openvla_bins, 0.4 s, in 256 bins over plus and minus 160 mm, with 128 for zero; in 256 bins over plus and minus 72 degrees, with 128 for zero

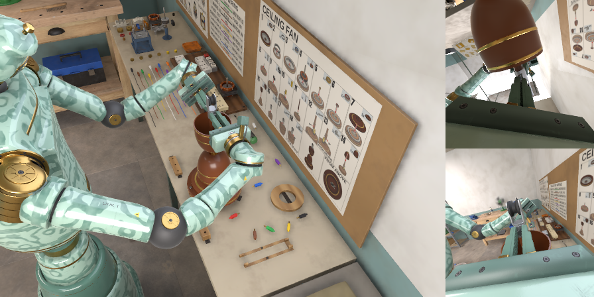R -21 -95 1148, -43 -64 63, 90 -30 31, 10. L -51 -134 1195, 37 64 -67, 77 -62 -16, 2. Base. Camera 1103, -1 -72 -70

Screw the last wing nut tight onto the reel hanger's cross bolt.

128 128 128 128 128 128 0 127 129 129 157 180 75 0 128 128 128
